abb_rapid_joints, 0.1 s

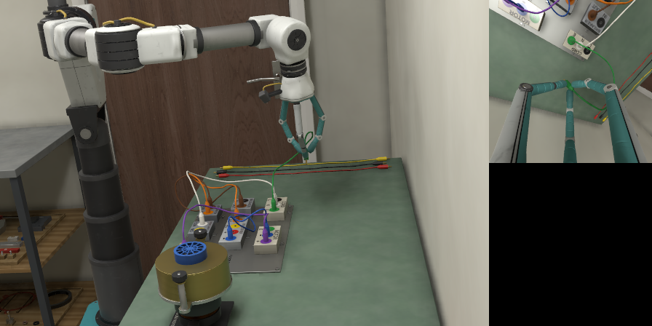R joints 90 62 -92 87 98 -80 -55, 618 -411 172, 7 19 -98, 17 97 19, 11, tips 0 -15 199, 10 3 198, -9 4 198. Torso joints 456. Base. Camera 516 -1955 664, -3 95 -31, 99 0 -11
MoveAbsJ [90.0,61.5,-92.0,87.3,97.7,-79.7,-55.1], vmax, fine, tool0;
g_MoveTo 10.9;
Set_thumb [0.0,-15.2,199.5];
Set_index [9.7,3.4,197.7];
Set_middle [-9.4,3.6,197.5];
Set_torso [456.4];
Set_base [0.0,0.0,0.0];

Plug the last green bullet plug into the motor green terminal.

MoveAbsJ [87.8,73.4,-90.6,93.9,102.1,-71.3,-46.3], vmax, fine, tool0;
g_MoveTo 0.0;
Set_thumb [0.0,-15.1,199.5];
Set_index [-1.0,2.5,194.5];
Set_middle [0.8,2.4,194.4];
Set_torso [459.3];
